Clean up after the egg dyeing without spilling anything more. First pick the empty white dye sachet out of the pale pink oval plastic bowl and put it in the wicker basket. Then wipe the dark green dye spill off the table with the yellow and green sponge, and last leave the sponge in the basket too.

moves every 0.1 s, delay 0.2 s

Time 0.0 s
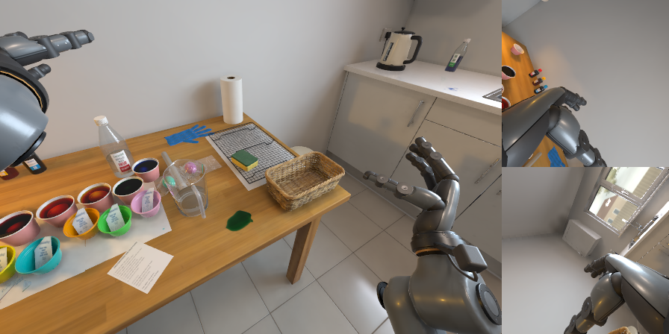C540 R563561324454483587587472541096t517487622i529606624m506607625r482607621e567625199 L419515340518487597597486480096t517513622i529394624m506393625r482393621e368554245

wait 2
Lr501511502
Lr504542495
Lr505563468
Lr504552450
Lr501524456
hold
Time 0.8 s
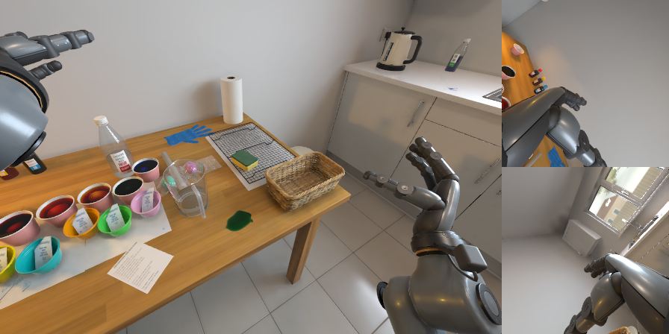C540 R563561324454483587587472541096t517487622i529606624m506607625r482607621e567625199 L419515340518487597597486480096t517513622i529394624m506393625r486437614e368554245

Lr500501493
Lr500499495
L500503502499501502500t500495501i500504501m500505500e500498495
L499507505496501505500e499497490
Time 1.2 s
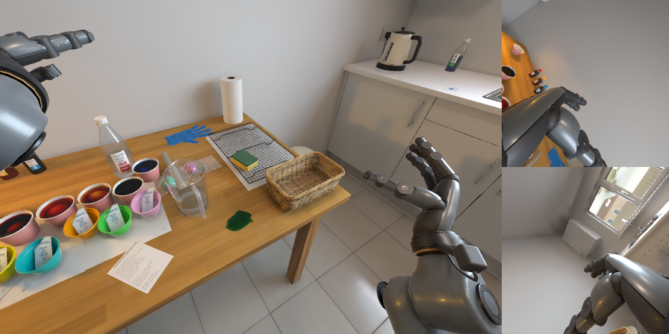C540 R563561324454483587587472541096t517487622i529606624m506607625r482607621e567625199 L419515340518487597597486480096t517513622i529394624m506393625r487461570e368554245

L497513509494502508500t500493502i500504501m500505500
L496518513492503511500t500494501i499505500m500505500
L496521515490504514500m500505500
L496522516490505514500t500498500
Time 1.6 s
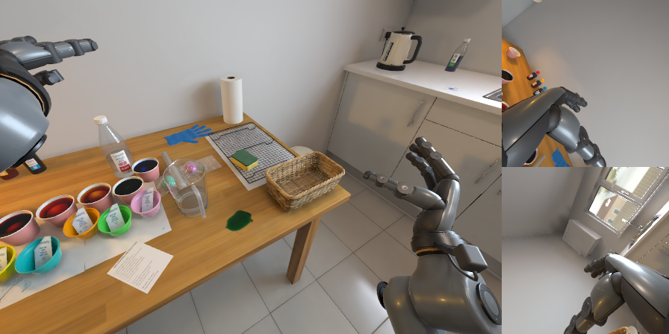C540 R563561324454483587587472541096t517487622i529606624m506607625r482607621e567625199 L419518342521493598597492478094t517508623i529398625m506398625r487460567e368553243

L496522516490505514500
L496522516490504515500e499504498
L497523515490504515500t500504499i500501500e500504500
L496524515490505514500t500498501i500504501m500503500r500500499e501507500
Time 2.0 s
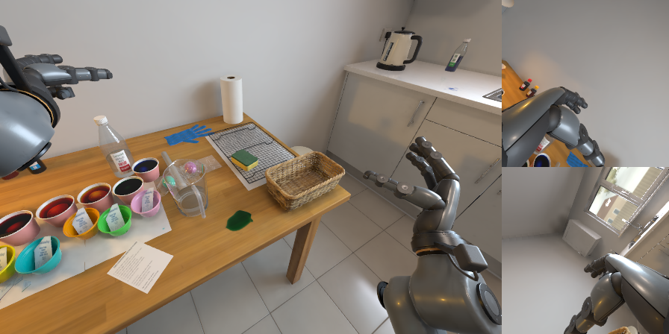C540 R563561324454483587587472541096t517487622i529606624m506607625r482607621e567625199 L418529349527513595595509472085t517504624i528403625m506403625r487460567e368553239

L496526514490505515500t500499500i500500501m500499500r500501500e499506499
L496526512491505515500i500499500m500499500r500500501e500502498
L497527511492506515500t500500499r500500501e500504497
L496528511492506515500e500506498
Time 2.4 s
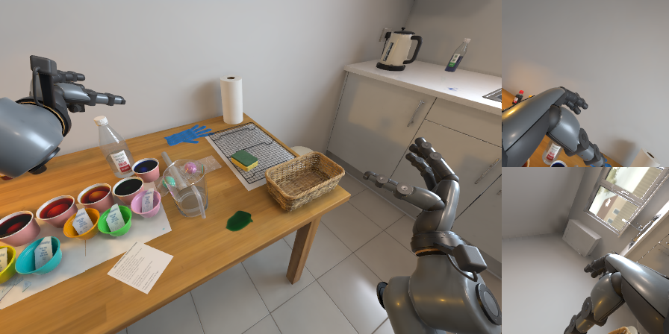C540 R563561324454483587587472541096t517487622i529606624m506607625r482607621e567625199 L416541356529533590589526462083t517504625i528405625m506404625r487460566e368556239

L496529510492506515500e500508499
L496530509492507515500e501505499
L497530508493507515500e500504498
L497531507493507515500e500504499
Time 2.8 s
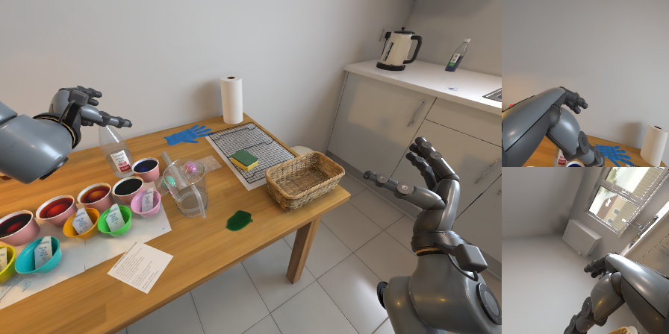C540 R563561324454483587587472541096t517487622i529606624m506607625r482607621e567625199 L414554360527550582577540450084t517503624i528403625m506403625r487460567e368558238

L497531507493507515500e499505499
L498532506493508515500e500505500
L498532505494508515500e500504500
L498533504495508515500e500505500
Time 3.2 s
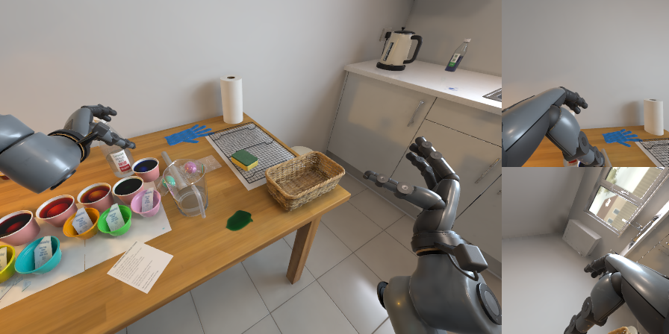C540 R563561324454483587587472541096t517487622i529606624m506607625r482607621e567625199 L413568363522565573560550438084t517504624i528403625m506403625r487460567e369560238

L499534503495509515500e500507499
L500534501495509515500e501507500
L499535500496509515500e501505500
L499534500496509515500e501507501
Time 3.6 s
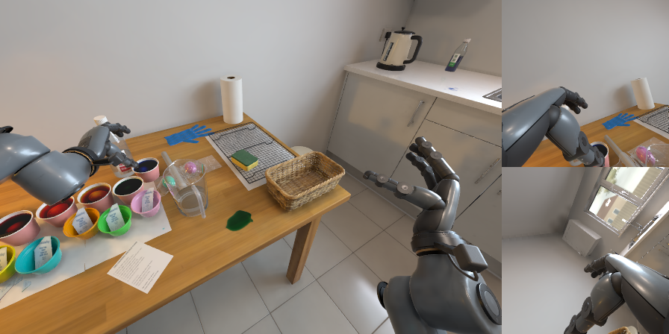C540 R563561324454483587587472541096t517487622i529606624m506607625r482607621e567625199 L412583365515575565538556427084t517504624i528403625m506403625r487460567e369562238

L499533500496509514500e501511500
L500532500496508513500e501508503
L500526500497507511500e500504502
L500518499498505508500e500502501
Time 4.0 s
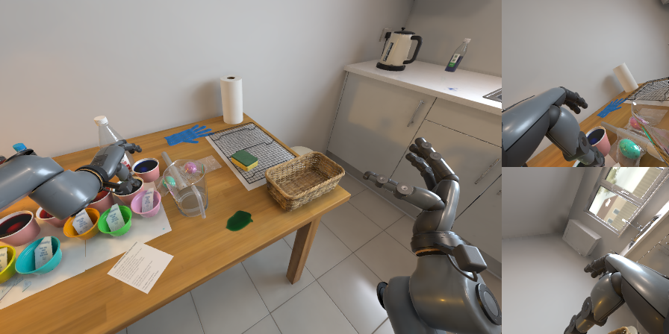C540 R563561324454483587587472541096t517487622i529606624m506607625r482607621e567625199 L411599365506581559514557419084t517504624i528403625m506403625r487460567e369566238

L500510499499503504500e501502502
L500503500
L500500500500500500500
hold
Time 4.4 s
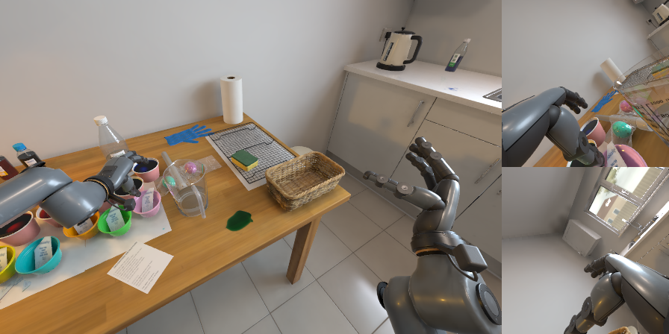C540 R563561324454483587587472541096t517487622i529606624m506607625r482607621e567625199 L411607364500583556500556417084t517504624i528403625m506403625r487460567e369568239

Lt500499500m500501500
L501505500t500495500i500505500m500505500
L502513500e504519498
L501520500t500495500i500505500m500505500e507530495
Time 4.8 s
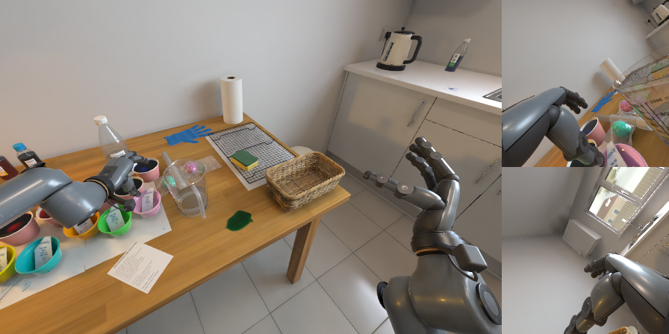C540 R563561324454483587587472541096t517487622i529606624m506607625r482607621e567625199 L411607364500583556500556417084t517503624i528403625m506403625r487460567e369568239

L501525499t500495500i500505500m500505500e510533495
L502527499t500495500i500505500m500505500e512532495
L501526500t500495500i500505500m500505500e512529495
L500522501t499496500i500505500m500505500e511524496
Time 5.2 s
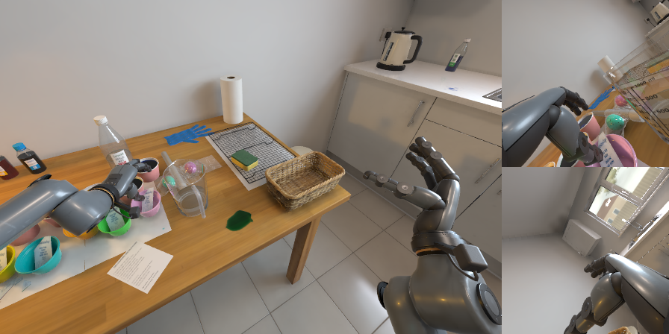C540 R563561324454483587587472541096t517487622i529606624m506607625r482607621e567625199 L412615364500583556501556417072t517497624i528409625m506409625r487460567e372578238

L499516502t499496500i500505500m500505500e510519497
L499510503502500500500t500496500i500505500m500505500
L500506505503499500500t500496500i500505500m500505500
L500502506504500500500t500496500i500505500m500505500
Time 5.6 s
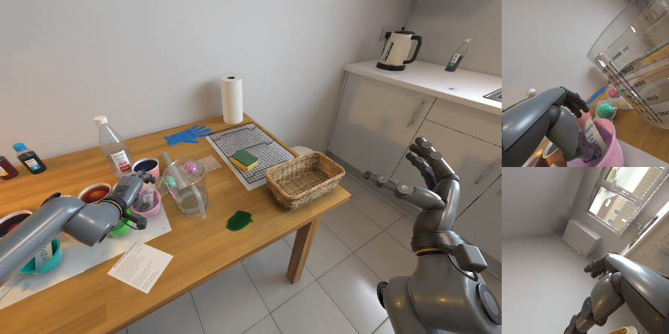C540 R563561324454483587587472541096t517487622i529606624m506607625r482607621e567625199 L412625365500583556500556417060t517492624i527416625m506415625r487460567e377590236

L499500506504500500500t500496500i500505500m500505500
L499499505504500500500t500496500i500505500m500505500e507512499
L499498503504500500500t500496500i500505500m500505500e509513497
L499498501503500500500t500496500i500505500m500505500e508510496
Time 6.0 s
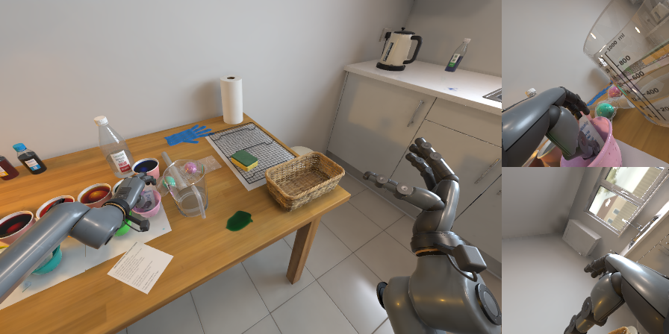C540 R563562324454483587587472541096t517487622i529606624m506607625r482607621e567625199 L412627368500580561501561420049t517487624i526422625m506421625r487460567e380595236

L499498500t500496500i500505500m500505500e506507497
L500498499501500500500t500496500i500505500m500505500e503504497
L500498499t500496500i500505500m500505500
L500498498t500495500i500505500m500505500
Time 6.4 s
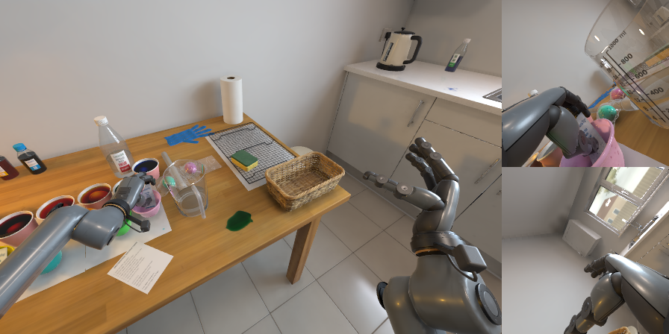C540 R563561324454483587587472541096t517487622i529606624m506607625r482607621e567625199 L411626369500577564500564423038t517483624i526428625m506428625r487460567e383599235

L500498498t500495500i500505500m500505500
L500498498t500495500i499505500m500505500
L500498498t500495500i499505500m500505500
L500498498t500495500i499505500m500505500
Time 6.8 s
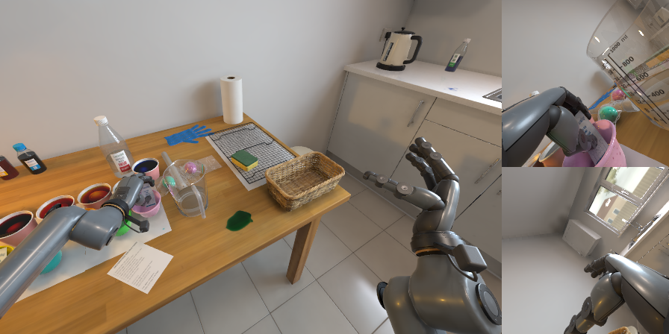C540 R563561324454483587587472541096t517487622i529606624m506607625r482607621e567625199 L411625368500577564500564423027t517477624i525434625m506434625r487460567e383599234

L500497498t500495500i499506500m500505500
L500497497t500495500i499506500m500505500
L500498497t500495500i499506500m500505500
L500498498t500495500i499506500m500505500
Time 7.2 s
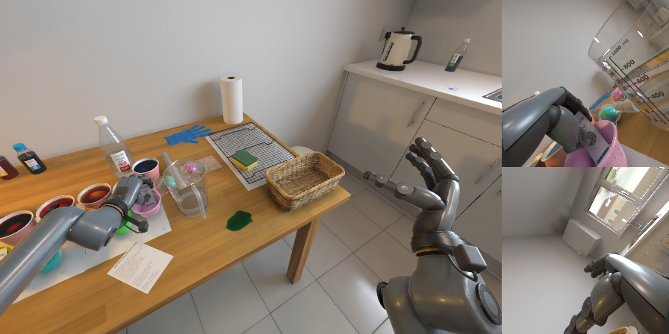C540 R563561324454483587587472541096t517487622i529606624m506607625r482607621e567625199 L411624367500577564500564423015t517472624i525440625m506440625r487460567e383598233

L500498498t500495500i499506500m500505500
L500498497t500494500i499507499m500506500
L500498497t500494500m500506500
L500497498t500494500m500505500
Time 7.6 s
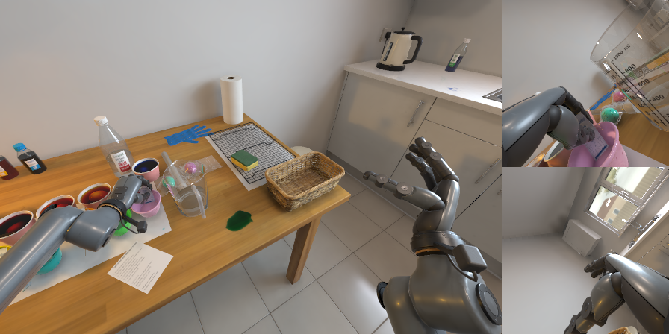C540 R563561324454483587587472541096t517487622i529606624m506607625r482607621e567625199 L411623366500577564500564423003t517466624i524447625m506446625r487460567e383598232

L500496500t500493499
L500491500t501490497i500505498m500504498r500500499
L501484500t503477491i499512495m500511494r500500497
L501476500t505466484i499518492m500516490
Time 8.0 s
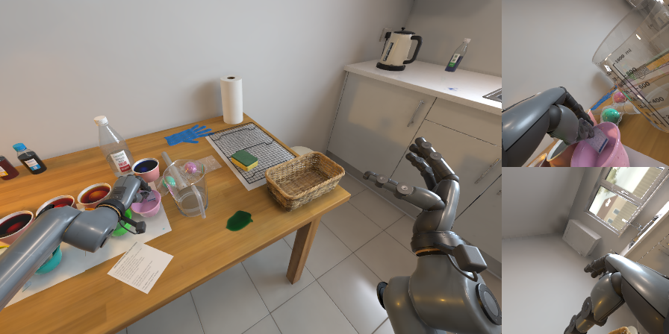C540 R563561324454483587587472541096t517487622i529606624m506607625r482607621e567625199 L411622365500577564500564423000t516463625i524451625m506451626r487460567e382597231

L500469500t505463482i498518491m500516490r500500497
L500463500r500500497
L500461500r500500497
L500465500r500500497
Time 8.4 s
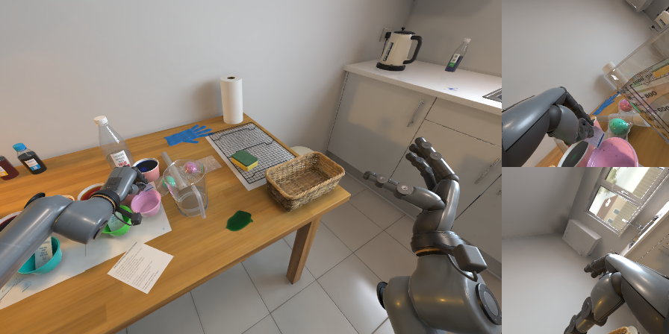C540 R563561324454483587587472541096t517487622i529606624m506607625r482607621e567625199 L411612365500577564500564423000t516462624i524451624m506455624r487460564e379592232

L500472500t505465482r500500497e492483506
L500482500e494488503
Lr500499497e498495502
hold
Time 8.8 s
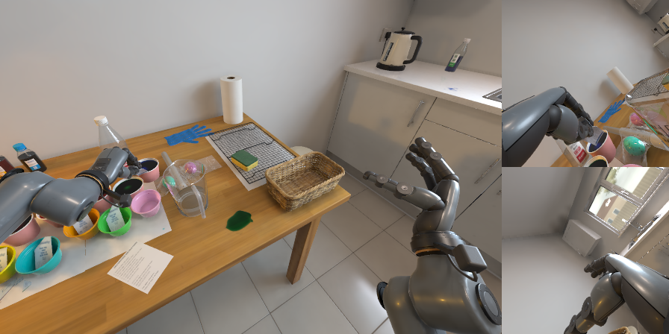C540 R563561324454483587587472541096t517487622i529606624m506607625r482607621e567625199 L411597365500577564500564423000t516461624i524450625m506455624r487460560e375584234

hold
L500500500r500499499
hold
Lr500499499
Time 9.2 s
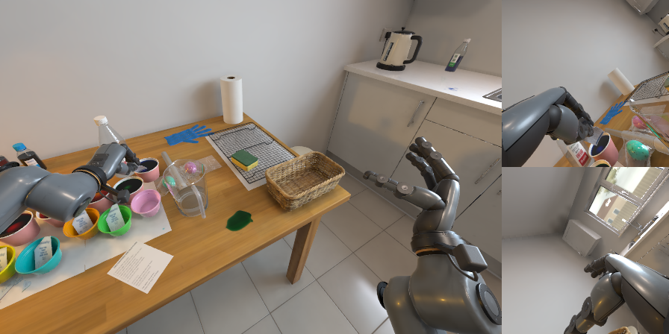C540 R563561324454483587587472541096t517487622i529606624m506607625r482607621e567625199 L411595365500577564500564423000t516461624i524450625m506455624r487459557e374583235

hold
L501496503
L504489510499499499500
L508481518498498497500
